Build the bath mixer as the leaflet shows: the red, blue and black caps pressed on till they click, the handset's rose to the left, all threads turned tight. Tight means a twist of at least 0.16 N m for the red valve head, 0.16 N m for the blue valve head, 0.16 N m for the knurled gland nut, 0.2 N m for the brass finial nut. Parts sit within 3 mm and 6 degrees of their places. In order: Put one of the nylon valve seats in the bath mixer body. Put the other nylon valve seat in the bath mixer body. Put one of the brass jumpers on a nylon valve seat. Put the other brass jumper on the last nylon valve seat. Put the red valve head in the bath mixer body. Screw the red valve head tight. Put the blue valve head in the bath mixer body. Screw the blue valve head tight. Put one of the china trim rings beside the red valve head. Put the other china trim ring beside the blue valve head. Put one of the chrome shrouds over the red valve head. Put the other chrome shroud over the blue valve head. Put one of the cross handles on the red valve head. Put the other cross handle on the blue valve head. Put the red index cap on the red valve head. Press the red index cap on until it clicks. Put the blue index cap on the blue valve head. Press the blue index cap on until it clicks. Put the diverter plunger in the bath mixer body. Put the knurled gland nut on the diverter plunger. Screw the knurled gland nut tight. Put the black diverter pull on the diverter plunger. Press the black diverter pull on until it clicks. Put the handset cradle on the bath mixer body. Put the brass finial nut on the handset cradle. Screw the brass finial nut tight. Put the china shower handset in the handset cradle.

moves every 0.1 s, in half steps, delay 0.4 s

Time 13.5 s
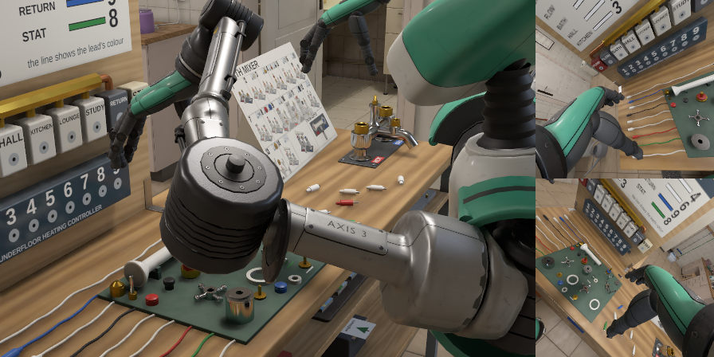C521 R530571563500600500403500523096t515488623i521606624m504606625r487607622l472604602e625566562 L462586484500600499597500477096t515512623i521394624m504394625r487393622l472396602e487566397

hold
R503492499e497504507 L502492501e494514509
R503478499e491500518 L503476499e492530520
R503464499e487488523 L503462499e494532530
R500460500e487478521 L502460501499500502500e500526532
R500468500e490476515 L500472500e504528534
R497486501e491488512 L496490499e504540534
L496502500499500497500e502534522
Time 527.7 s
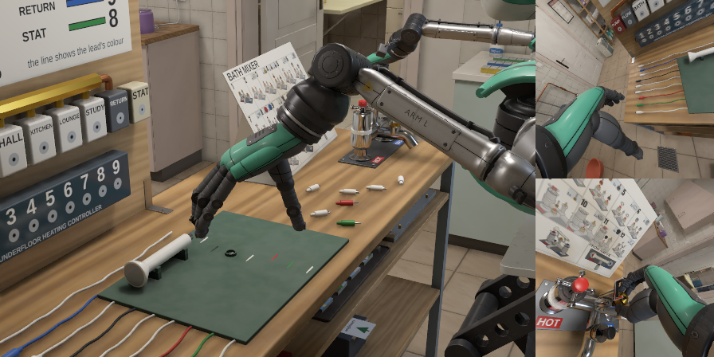C521 R570622716502598520416491553024t514527625i525565625m507568626r490541558l478540552e658578647 L493596453500600500600500499096t515512623i521394624m504394625r487393622l472396602e582578406

R500500500499468502500l500500503
R501500498499492502500t501500500i499501500r500500502l500500503
Rm500500499l500500503
Rr500500502
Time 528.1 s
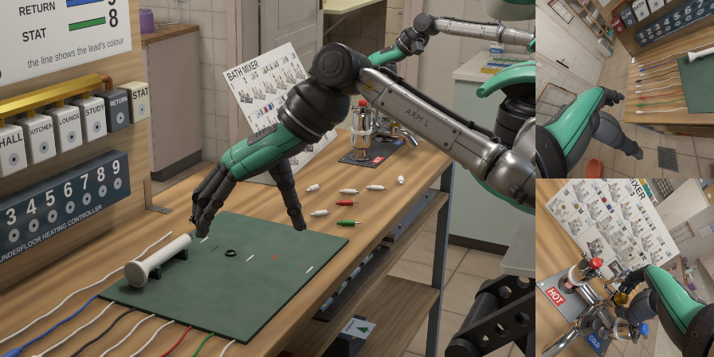C521 R570623717492598518401491506028t514525625i524567625m507569626r490541559l478540553e653579648 L493596453500600500600500499096t515512623i521394624m504394625r487393622l472396602e582578406

Rr500500502
Rt500504500i500497500m500497500r500499505l501499502
Rt500506500i500495500m500496500
Rt500506500i500495500m500496500
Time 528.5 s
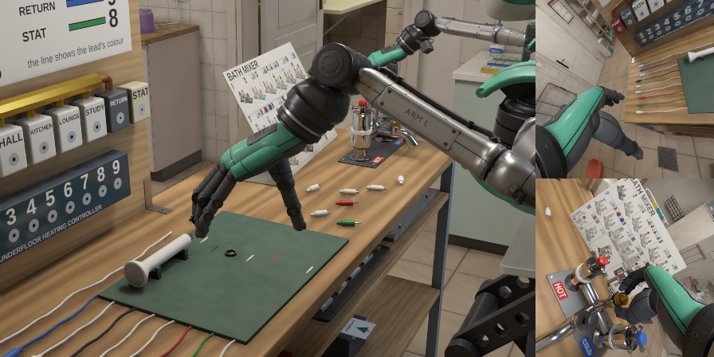C521 R570622717490598518401490498029t515525625i524569625m507569625r490541561l478540557e652579649 L493596453500600500600500499096t515512623i521394624m504394625r487393622l472396602e582578406

R500498500500502500500t500501500i500495500m500495500
Rt500504499i500499500m500499500
R500500500500504500500t501511497i499497499m499496499r500501498l500500498
R500500500500512500500t501518495i499494498m499494497r500500497l501500497
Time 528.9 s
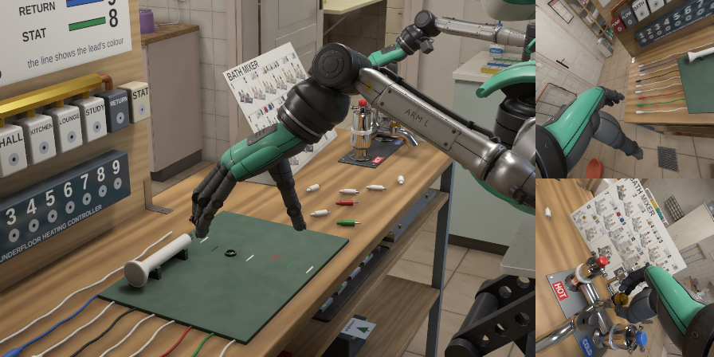C521 R570623717490598517401490498022t515528625i524565625m507566625r490540566l479539559e652579648 L493596453500600500600500499096t515512623i521394624m504394625r487393622l472396602e582578406

R498500499500538500500t501518494i499493497m499493496r500500497
R498500499501564498500t502518494i499492497m500491496r500500497l501501497
R496498499502576501500i499492498m500491497r500500497
R496498499502578501500r500500497l500500498
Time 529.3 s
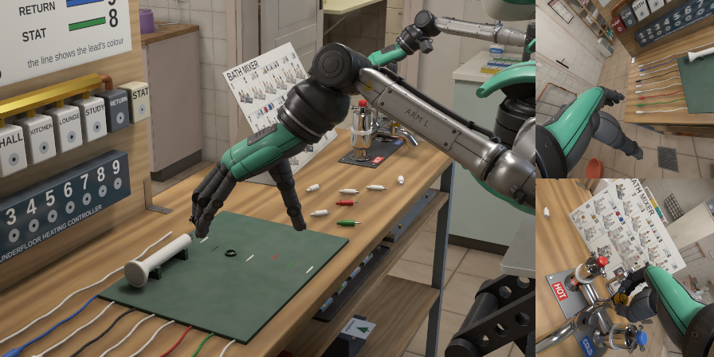C521 R570623717491598518400490501019t515530625i523563625m506565626r490540565l479539558e653579648 L493596453500600500600500499096t515512623i521394624m504394625r487393622l472396602e582578406

R496498499502580501500r500500497l500500498
R496498500502584501500e473492509
R496496500502576501500t501516495r499501497l500501498
R497494501502544501500
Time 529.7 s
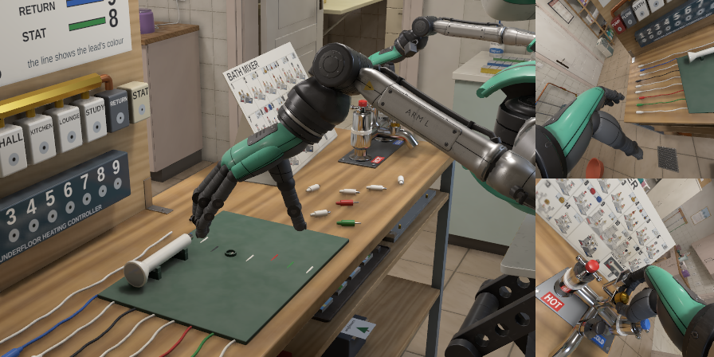C521 R570623717500598520411491545018t515531624i524563625m506565625r491540561l479540555e659578647 L493596453500600500600500499096t515512623i521394624m504394625r487393622l472396602e582578406

hold
Rt502517495r500501499l500501499
hold
Rt501511498i499496499m500494498
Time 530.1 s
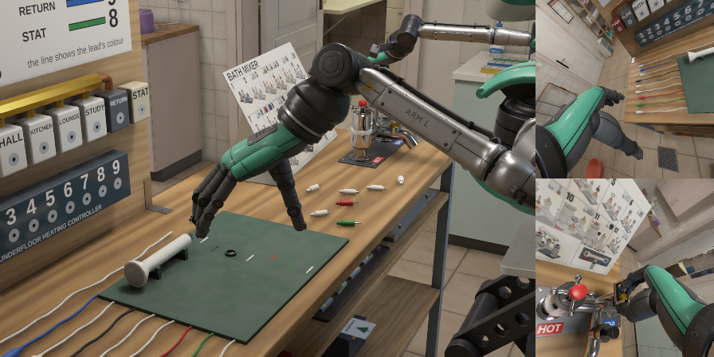C521 R570623717510598518448490585018t515531624i524562625m506565625r490541558l479540552e653577648 L493596453500600500600500499096t515512623i521394624m504394625r487393622l472396602e582578406

R500496500500498500500t500502500i500499500m500499500r500499500l500499501
R501498498500482500500t500499500i500501500m500501500
R503500497498446499500i500502500m500502500
R505502498498420499500t500499499m500502499
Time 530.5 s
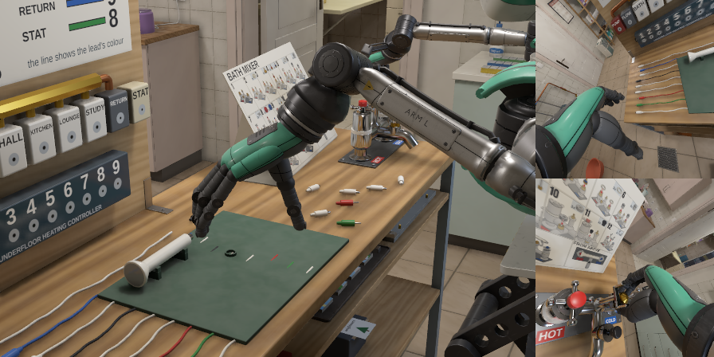C521 R570623717510598517450490586018t515530624i524562625m506565625r490541557l478541551e653577648 L493596454500600500600500499096t515512623i521394624m504394625r487393622l472396602e582578406

R508502501498416499500t500498500i500503500m500502500
R506502502498420499500t499497500i500503500m500503500
R504502501497422501500m500503500
R504502501499422502500i500502500m500501500r500500501
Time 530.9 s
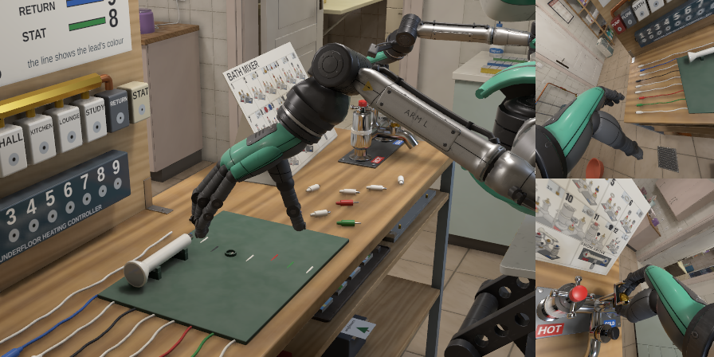C521 R570623716506598519429491570022t515528625i524564626m506567626r490540557l478540552e658577647 L493596453500600500600500499096t515512623i521394624m504394625r487393622l472396602e582578406

R502498501499440502500t500499500m500499500r500499503l500500503
R500498500499470502500r500501505l501499503
Rr500500504
Rr500499503l501498503
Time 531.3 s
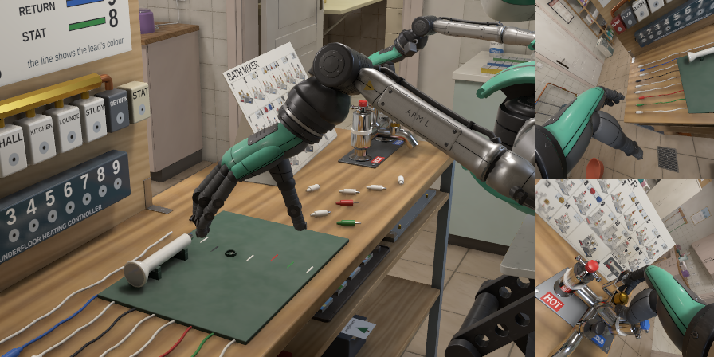C521 R570623717495598519402491519028t514526625i524567626m506570625r490540557l478540552e655578648 L493596453500600500600500499096t515512623i521394624m504394625r487393622l472396602e582578406

Rr500500502
Rt501506500i500494500m500495500r500500504l500500504
hold
R500502500500502500500t500506500i500494500m500494500
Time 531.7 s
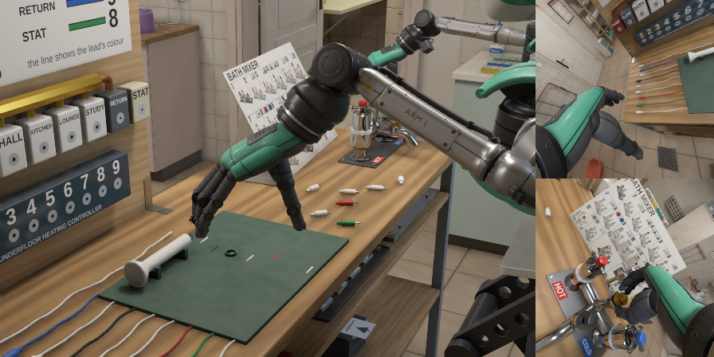C521 R570622717490598518401490498029t514525625i524569626m506569625r490540563l479538557e652579649 L493596453500600500600500499096t515512623i521394624m504394625r487393622l472396602e582578406

Rt500504499i499498499m500499499
R500502500500504500500t501511497i499496498m500496498r500501498l500501498
R500500500499506502500t502517494i499493497m500493496r500500497l501500497
R500500500498522499500t502517495r500500497l501500497
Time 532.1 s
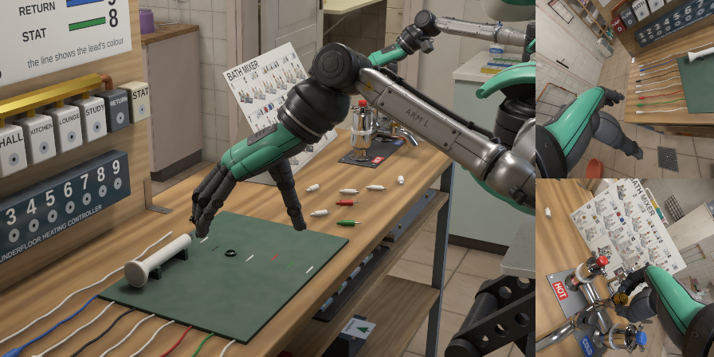C521 R570622717490598517401490499021t515528625i524564626m506565626r490540566l479539560e652579649 L493596453500600500600500499096t515512623i521394624m504394625r487393622l472396602e582578406

R498500499498550499500t502517495i499491498m499491497r500500497l501501497
R496500499500570500500r500500497l501500497
R496498499502576501500r500500497l500500498
R496500499502576501500t503517495r500500497l500500498
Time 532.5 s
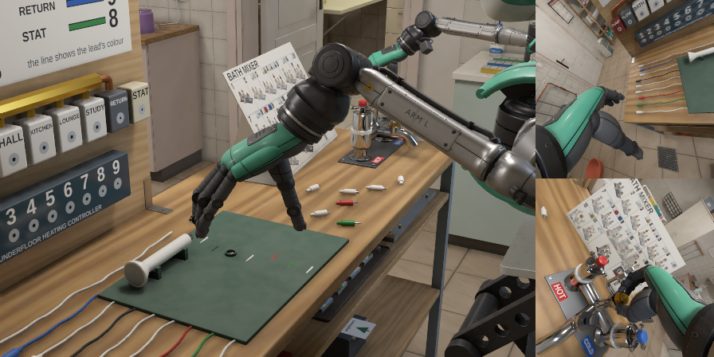C521 R570623717492598517401490507019t514530624i524563625m507565625r490540564l479539557e654579648 L493596454500600500600500499096t515512623i521394624m504394625r487393622l472396602e582578406

R496500500502582501500e484490507
R496498500502588501500r500501497l500501498
R497496501503564499500
R499496502503528499500
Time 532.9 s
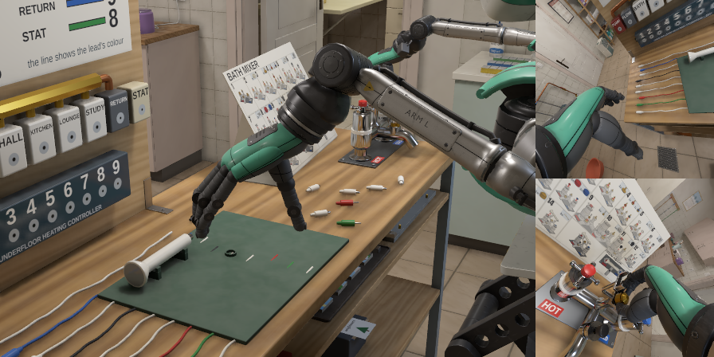C521 R570623716502598519418490557018t514531624i524562625m506565625r490540560l479540554e659578647 L493596453500600500600500499096t515512623i521394624m504394625r487393622l472396602e582578406

R502496501500508500500t503515495i498494498r499501499l500501499
hold
Rt502514496
R502498501501498498500t500506498i500497499m500496498
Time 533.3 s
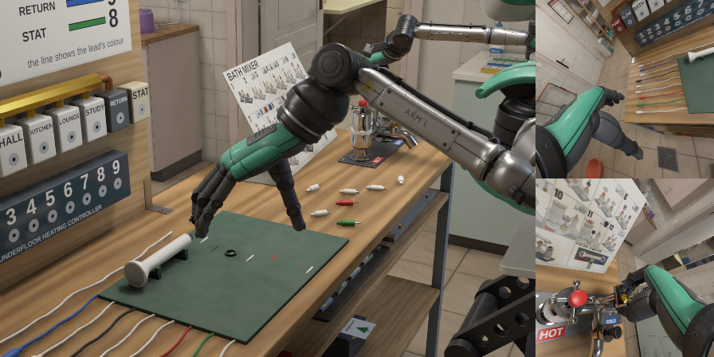C521 R569623716510598517450490586017t515531624i524562625m506565626r491541557l479541552e653577648 L492596454500600500600500499096t515512623i521394624m504394625r487393622l472396602e582578406

R502498501500494500500t499500500i501500500m500501500r501499500l500499500
R503500499500468500500t499499500i500501500
R505500498498432499500t499499500i500501500m500502500
R507502499498418499500t499498500i500502500m500502500
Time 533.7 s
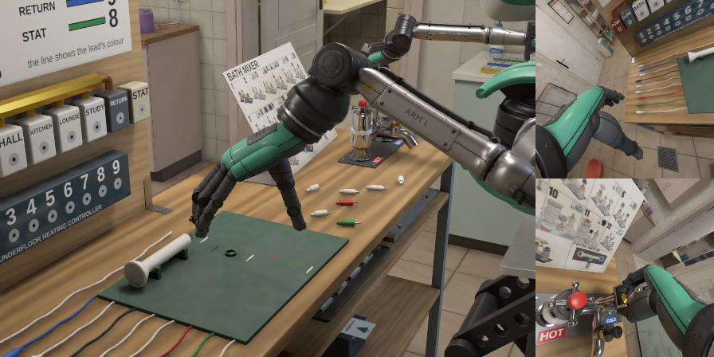C521 R570623717510598517450490586018t516530624i524562625m506565626r490542557l478541551e653577648 L493596453500600500600500499096t515512623i521394624m504394625r487393622l472396602e582578406

R506502500499418502500t499497500i500503500m500504500
R504500501499420502500t500497500
R503500503497422501500i500503500r500500501l501500501
R501498503499426502500m500499500r499500504l501498502
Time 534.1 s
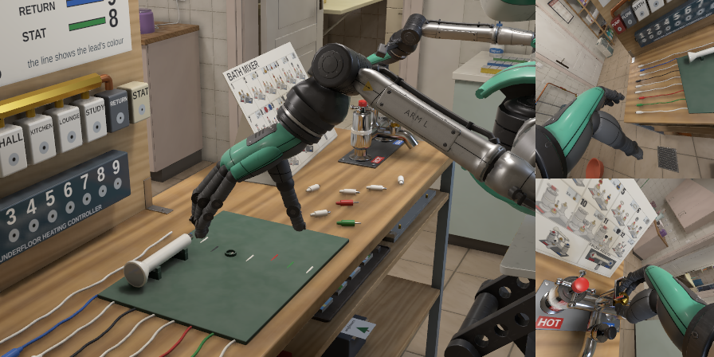C521 R570623716504598519420491560023t515528624i525565626m506568626r491541557l478541551e658577647 L493596453500600500600500499096t515512623i521394624m504394625r487393622l472396602e582578406

R500498500499450504500i499501500r499499504l500499505
R500500500499480502500r500500506l500499504
Rr500500504
Rr500501503l500500502
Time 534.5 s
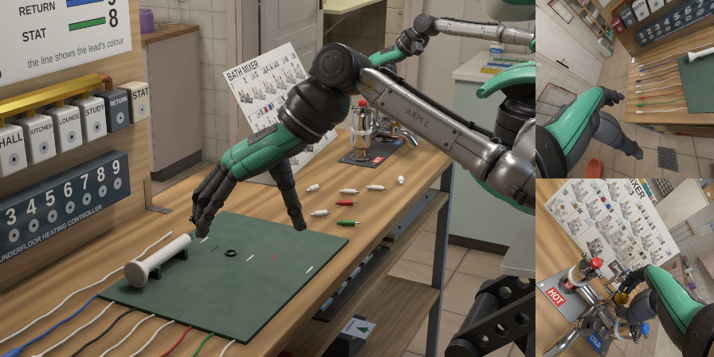C521 R570623717492598518401491507029t515525624i525568626m506570626r491540558l479540552e654578648 L493596453500600500600500499096t515512623i521394624m504394625r487393622l472396602e582578406

Rt500502500i500497500m500497500r500500503l500500503
Rt500505500i500494500m500494500
R500498500500502500500i500494500m500494500
Rt500504500m500495499
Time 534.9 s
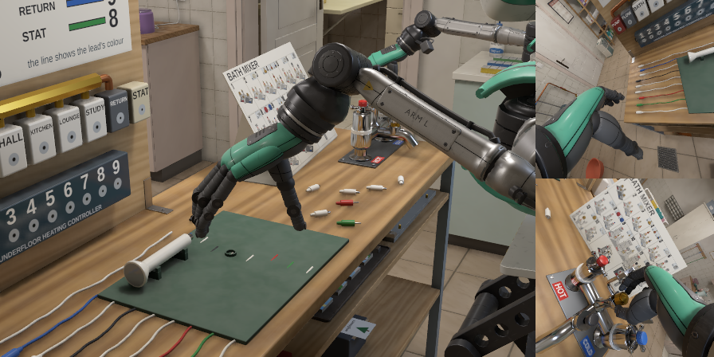C521 R570623717490598517401490499028t515525624i524568626m506569626r490540564l478539557e652578649 L493596453500600500600500499096t515512623i521394624m504394625r487393622l472396602e582578406

R501498498500502500500t500505499i500497499r500500499
R501498498500504500500t501512497i499494498m500495497r500500497l501501498
R500498500500508500500t502517494i499492497m500492496
R498498499500532500500r500500497l501501497
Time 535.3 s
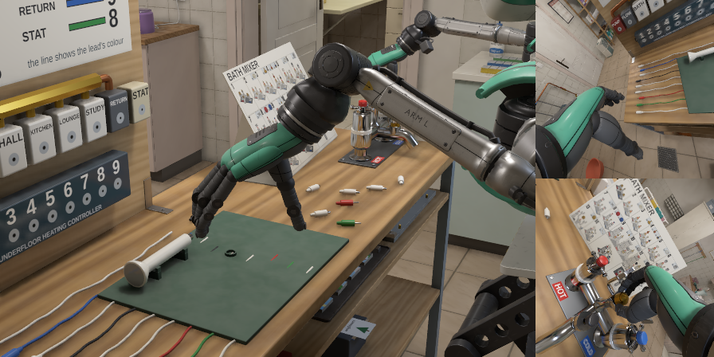C521 R570623717490598517401490499021t515528625i524564626m506564626r490540566l478539559e652578649 L493596453500600500600500499096t515512623i521394624m504394625r487393622l472396602e582578406

R499498497502560501500t502517495i498490497m500491497r500500497
R497496497502574501500r500500497l500500498
R497496497502576501500t503517495r500500497l500500498
R496496499502578501500
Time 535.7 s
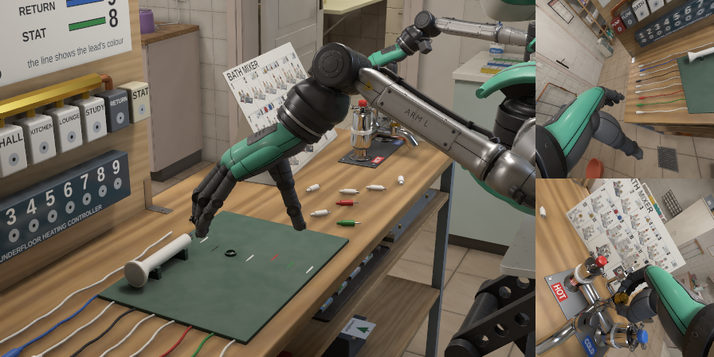C521 R570623717494598518402490517019t515530624i524563625m506564625r490540563l479540556e655578648 L493596454500600500600500499096t515512623i521394624m504394625r487393622l472396602e582578406

R496496499500584500500r500501497l500501498e475492507
R496494499502582501500
R496494499503552499500
R499494497503518499500r499501498l500501498
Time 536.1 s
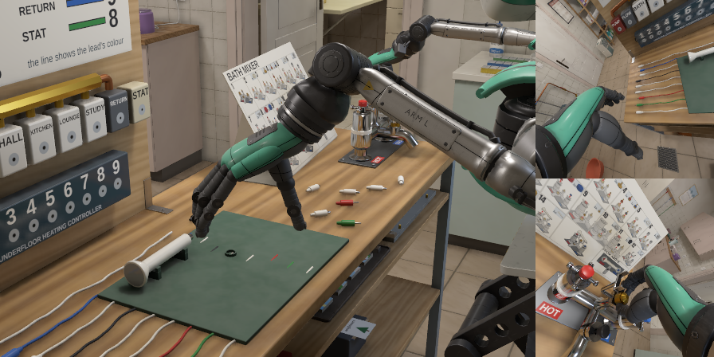C521 R570623717504598519427490567019t514530624i524563626m506564626r491540559l479540554e659578647 L493596454500600500600500499096t515512623i521394624m504394625r487393622l472396602e582578406

hold
hold
R501494498500498500500t502512497i499493498m500493497r500501500
R501496498500488500500t501503499i500498499m500498499r500500501
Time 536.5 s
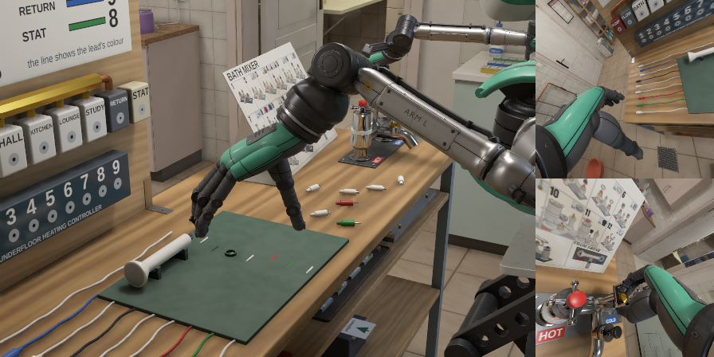C521 R570623717510598518451489586019t515530624i524563626m506564626r490541557l478542552e653577648 L492596454500600500600500498096t515512623i521394624m504394625r487393622l472396602e582578406

R501496496498456499500t500499500i500501500m500501500l500500501
R504498495498426499500i500501500m500502500
R505500498498418499500t499498500i500502500m500502500
R506500500500420500500t500497500i500503500m500501499
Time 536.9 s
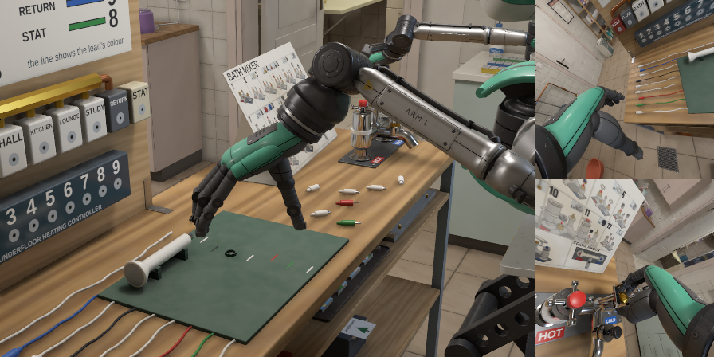C521 R570623717509598518447489584020t515529624i524564626m506564626r490542556l478542551e654577648 L493596454500600500600500499096t515512623i521394624m504394625r487393622l472396602e582578406

R506502502500422500500t500497500i500503500m500502499
R505502504497422501500m500502500
R502500501497432501500i500502500r500500502l501498502
R500498500499460502500i500501500l500499503
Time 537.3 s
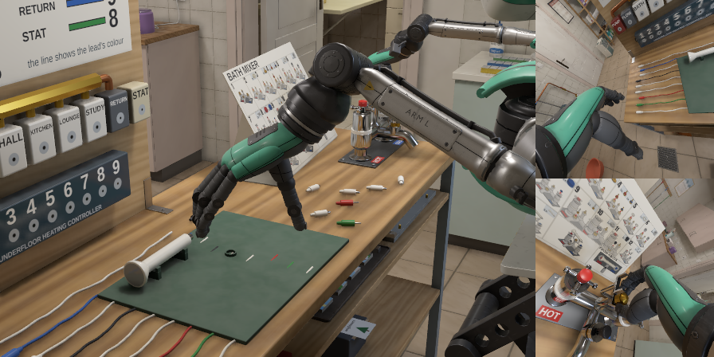C521 R570623716499598520410491543025t515527624i524566626m506567626r490542557l478542552e659577647 L493596453500600500600500499096t515512623i521394624m504394625r487393622l472396602e582578406

R500500500r500499506l501498505
hold
R501500498500500500500r500499505l501499503
Rr500500502
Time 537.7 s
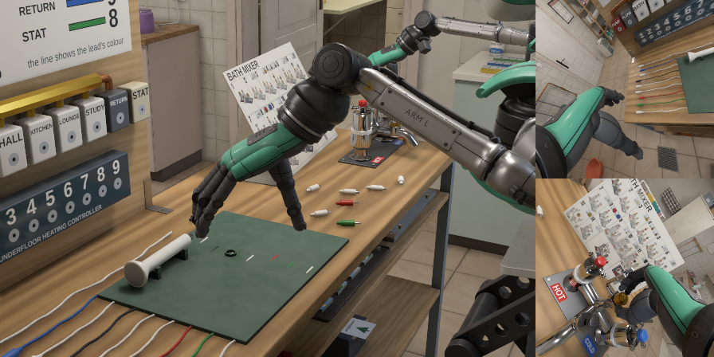C521 R570622717490598517401490499028t515526624i524569626m506569626r490541559l478541554e653578648 L493596454500600500600500499096t515512623i521394624m504394625r487393622l472396602e582578406

Rt500503500i500495499m500495499r500500502l500500502
Rt500504500i500494499m500494499
Rt500504500i500495500m500494500
R500500500500502500500t500499500i500497500m500500499
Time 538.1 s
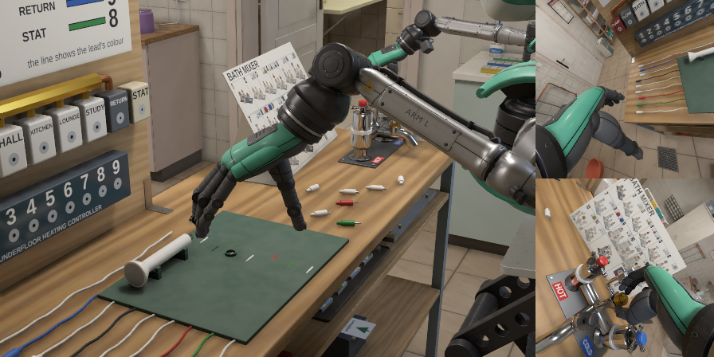C521 R570622717490598517401490498028t515525624i524569626m506569626r490540565l479539558e652578649 L493596453500600500600500499096t515512623i521394624m504394625r487393622l472396602e582578406

Rt501504499i499500500m500498499
R502500501500504500500t501511497i499497499m500495498r500500497l500500497
R502500501500514500500t501512497m500494498l501500497
R500500500500542500500i499496499m500493498r500500497
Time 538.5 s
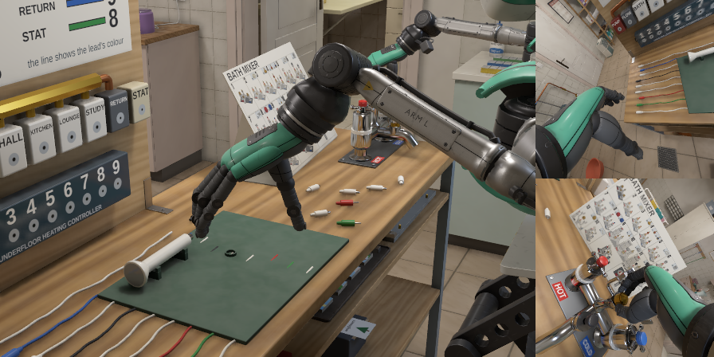C521 R570622717490598517401490499022t515527624i524563625m506565626r490540566l479539560e652578648 L493596453500600500600500499096t515512623i521394624m504394625r487393622l472396602e582578406

R498500499500566500500i499495499r500500497l501501498
R497500497500574500500t501511497m499492497l501500498
R496500499502576501500t501512497i499494498m499491497r500500497l500500498
R496500499502580501500t502514496i499493497r500500497l500500498e494492504
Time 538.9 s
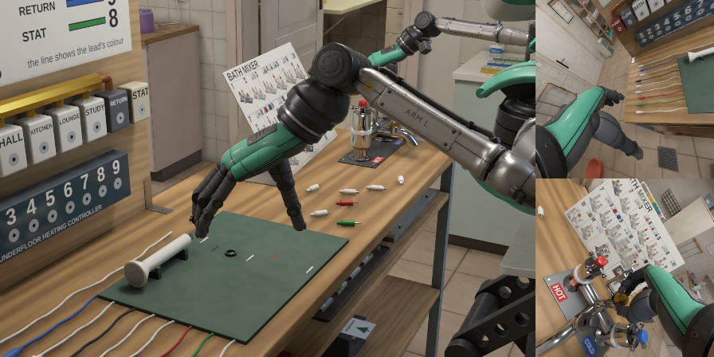C521 R570623717494598519403490521019t515530624i523563625m507565625r490540563l479539557e656578648 L493596453500600500600500499096t515512623i521394624m504394625r487393622l472396602e582578406

R496498499500586500500t502515496i499493498m500490497l500500498
R497496501502574501500t502514496m500490496r500501498l500501498
R498496499503540499500r500501498l500501498
hold
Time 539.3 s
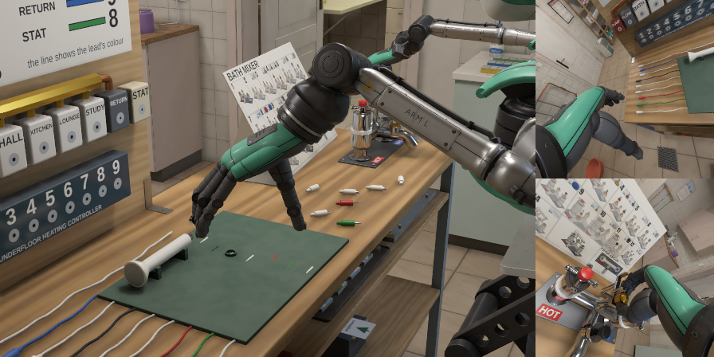C521 R570623716503598519424490565018t514530624i523563625m506565625r490540559l479540554e658577647 L493596453500600500600500499096t515512623i521394624m504394625r487393622l472396602e582578406

R503496499500502500500
Rt501512496i499495498m500491496r499501499l500501499
Rt501513496i499494498
Rt501507498i499496499m500495498r500501500
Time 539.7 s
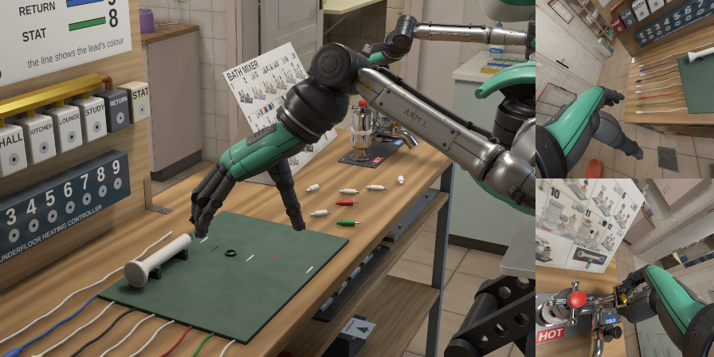C521 R570623717510598518450490586018t515530624i524563625m506565626r490541557l479541552e653577648 L492596454500600500600500499096t515512623i521394624m504394625r487393622l472396602e582578406

R501498498500496500500t500501500i500499500m500499500r501499501l500499501
R501498498500476500500t500499500i500501500m500501500
R503500497498442499500t500499500i500501500m500501500
R507502499498420499500t500498500i500502500m500502500
R506500500498418499500t500497500i500503500m500502500
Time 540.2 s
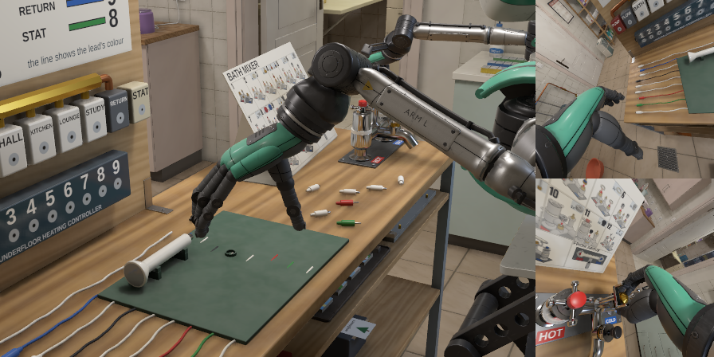C521 R570623717509598518449489586020t515530624i524563625m506566626r490541557l478541551e654577648 L493596454500600500600500499096t515512623i521394624m504394625r487393622l472396602e582578406

R506500502499422502500t500498500
R503500503499422502500i500502500
R503500503499422502500i500501500
R500498500499442502500
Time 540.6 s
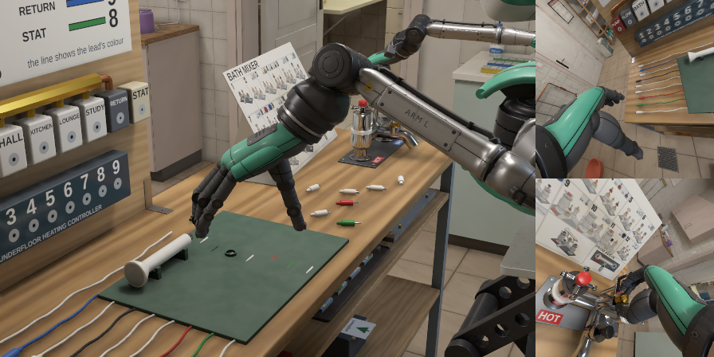C521 R570623716501598520414491551025t515527624i524566625m506568626r491541557l478541552e659577647 L493596453500600500600500499096t515512623i521394624m504394625r487393622l472396602e582578406

R500498500499472502500t500499500r499500503l500500502
Rm500500499r500499504l501499505
Ri500501500r500500507l501499505
Ri500499500m500498499r500500505l501499504
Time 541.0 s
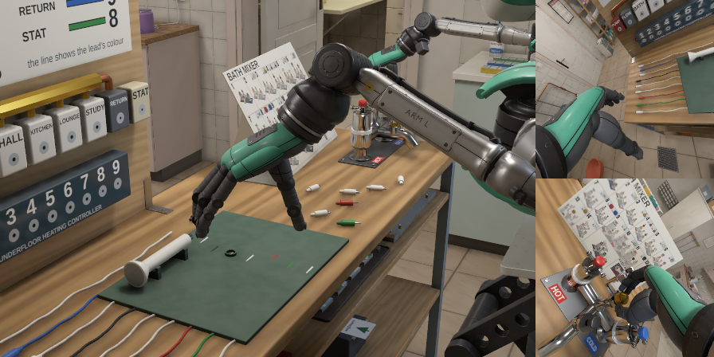C521 R570623717490598518401490501027t515527624i524568625m506569626r491541557l478541552e653578648 L493596453500600500600500499096t515512623i521394624m504394625r487393622l472396602e582578406

Rt500504500i500495500m500495500r499500504l500500503
R498500499500502500500l500500502
Ri500495500m500496500r500500501
R500500500500502500500i500499500m500499500
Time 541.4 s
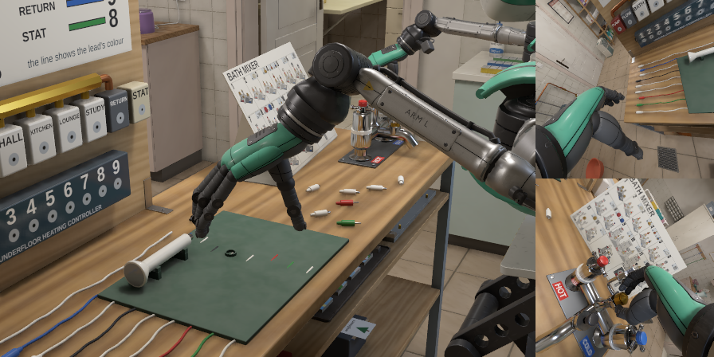C521 R570623717489598517401490498027t515526624i524567625m506568625r490540564l479539558e652578649 L493596453500600500600500499096t515512623i521394624m504394625r487393622l472396602e582578406

R500500500500504500500t501508498i499497499m500497498r500501498l500500499
R500500500500508500500t502515496i499494498m500494497r500500497l501500497
R500500500500526500500t502516496i499493498m500493497r500500497
R498500499501552498500t502516496i499493498m499492498r500500497l501501497
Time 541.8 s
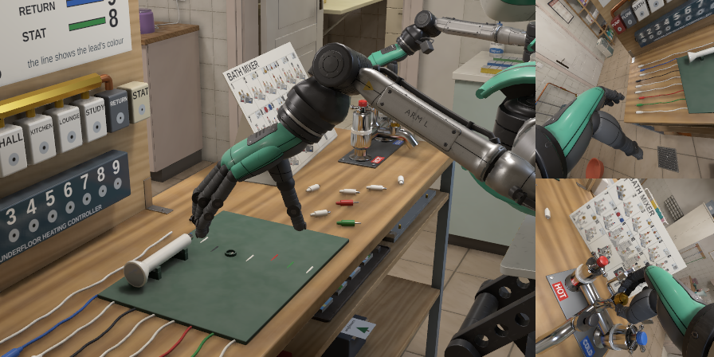C521 R570623717490598517401490499021t515528624i524563625m506565625r490540566l479539559e653578648 L493596453500600500600500499096t515512623i521394624m504394625r487393622l472396602e582578406

R499500497501570498500m499491497r500500497
R496498499502576501500i499492498r500500497l500500498
R496500499501578503500r500500497l500500498e504490501
R496498499502582501500
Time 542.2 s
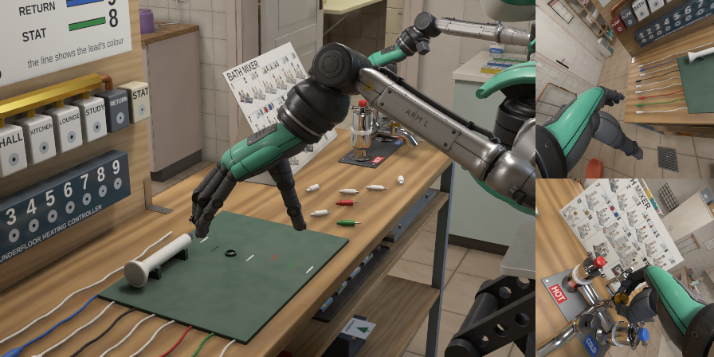C521 R570623717496598519404491526018t515531624i524562625m506565625r490540562l479540556e657578648 L493596453500600500600500499096t515512623i521394624m504394625r487393622l472396602e582578406

R496498500502586501500r500501498l500501498
R497496501502562501500
hold
R500496500501506498500m500490496r500501498l500501499
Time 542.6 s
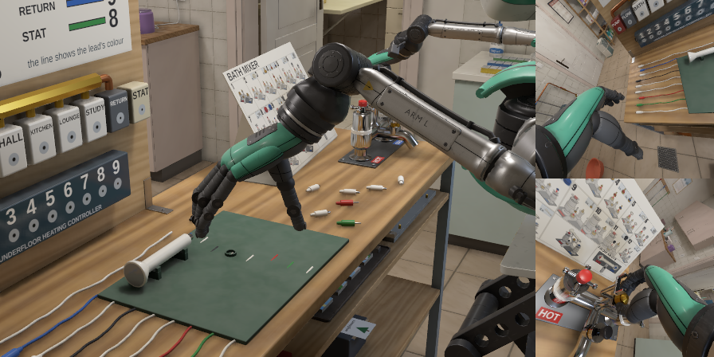C521 R570623716505598519429490570018t515531624i524562625m506565625r490540559l479540553e657576647 L493596454500600500600500499096t515512623i521394624m504394625r487393622l472396602e582578406

hold
hold
R501498498500498500500t501513496i498494498m499492497r499501500
R503498499500488500500t500505499i499498499m500497499r500501500
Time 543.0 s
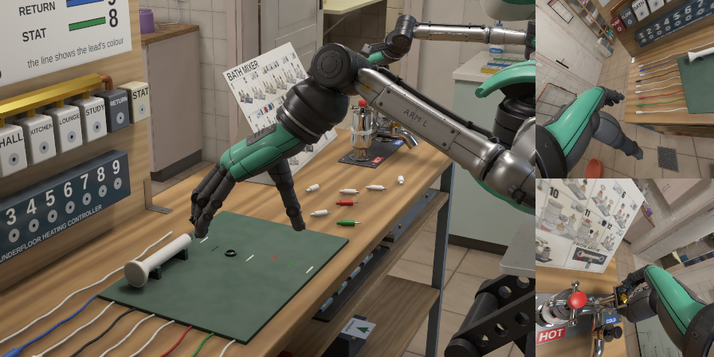C521 R569623717510598518451490586018t515530624i524562625m506565625r490541557l478541552e653576648 L492596454500600500600500499096t515512623i521394624m504394625r487393622l472396602e582578406

R503500497498456499500t500499500i500501500m500501500r500499500
R505500498498426499500t500499500r500499500
R506500500497418501500t500498500i500501500m500501500
R506500500499420502500t500498500i500502500m500502500
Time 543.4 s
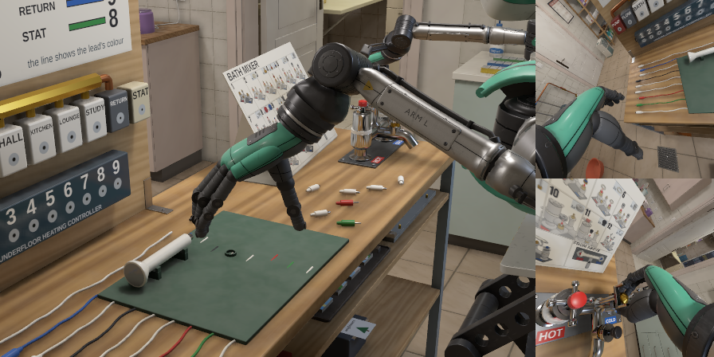C521 R569623717510598518448490584018t515530624i524562625m506565626r490542556l478542551e654576648 L492596454500600500600500499096t515512623i521394624m504394625r487393622l472396602e582578406

R506502502499422502500t500497500i500503500m500503500
R505500504497422501500m500503500
R501500503499430502500i500503500m500501500r500500501l500499501
R498500499499460502500r500500503l501498503
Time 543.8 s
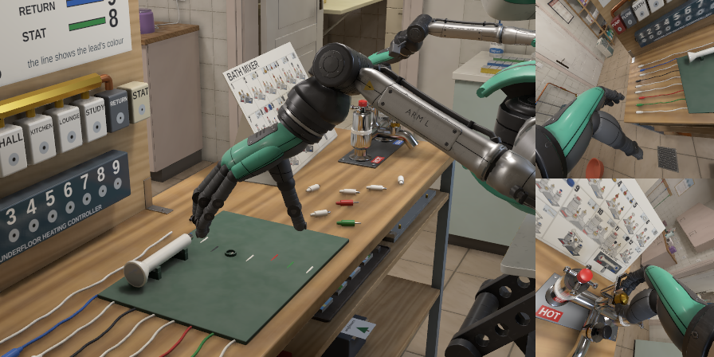C521 R570623716499598520411491544023t515528624i524565626m506568626r490541556l478542551e659577647 L493596453500600500600500499096t515512623i521394624m504394625r487393622l472396602e582578406

Rm500499500r500499503l500499502
R501498498500498500500r500499506l501499505
hold
Rr500501503l500499504
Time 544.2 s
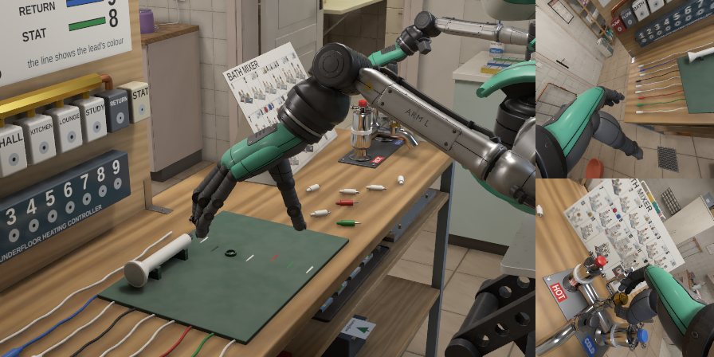C521 R570623717490598517401490499029t515525624i524568626m506570626r490541559l478540553e653578648 L493596454500600500600500499096t515512623i521394624m504394625r487393622l472396602e582578406

Rt500504500i499495500m500495500r500500503l500500503
Rt500505500i499494500m500494499l500500502
Rt500505500i500494500m500494499
R500500500500502500500t500503499i500499499m500498499
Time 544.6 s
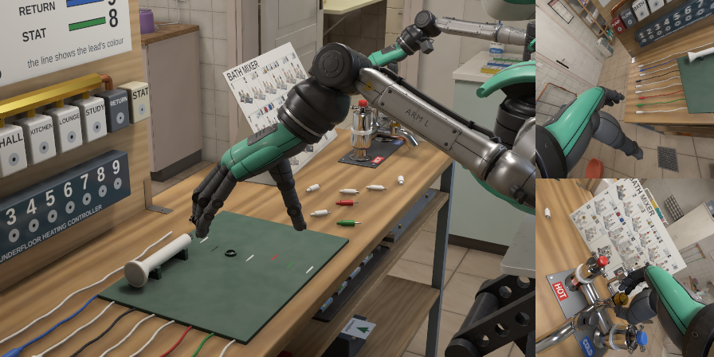C521 R570623717490598517401490499028t515525624i524568626m506569626r490541564l479539558e652578648 L493596453500600500600500499096t515512623i521394624m504394625r487393622l472396602e582578406

Rt500509497i500497498m500496498r500500498l500500498
R500500500500504500500t501515495i499494498m500493497r500500497
R500500500500516500500t501516495i499493498m500492497r500500497l501500497
R498498499500542500500t501516495i499493498r500500497
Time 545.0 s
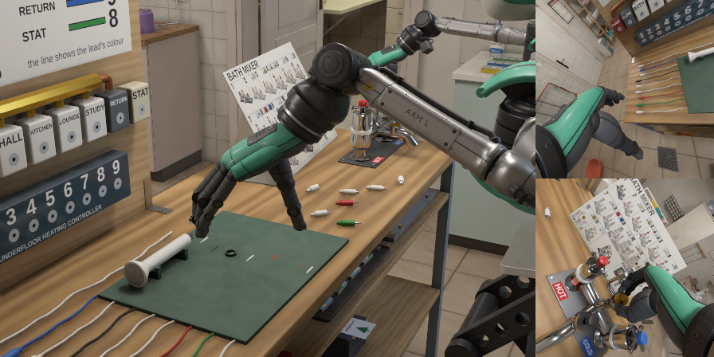C521 R570623717490598517401490499021t515528625i524563626m506565626r490540566l479539560e653578648 L493596453500600500600500499096t515512623i521394624m504394625r487393622l472396602e582578406

R498498499500564500500m499491497r500500497l501501498
R496498499502574501500t501515496r500500497l501501498
R496498499502576501500r500500497l500500498
R496498500502580501500l500500498e490492504
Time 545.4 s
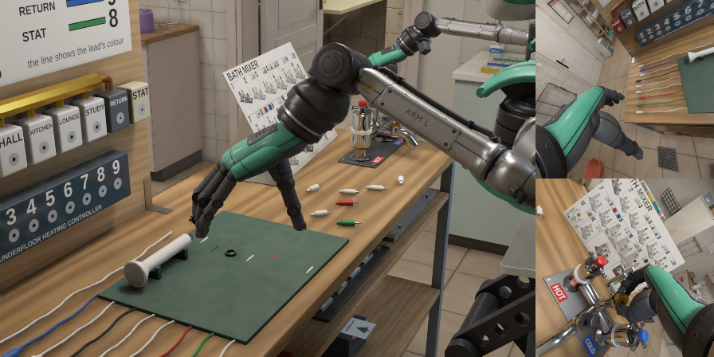C521 R570623717493598518402490515018t515530624i524562625m507564625r490540562l479539556e656578648 L493596453500600500600500499096t515512623i521394624m504394625r487393622l472396602e582578406

R496498500502586501500r500501498l500500498
R497496501502574501500
R499496502502540501500m500490496r499501498l500501498
hold
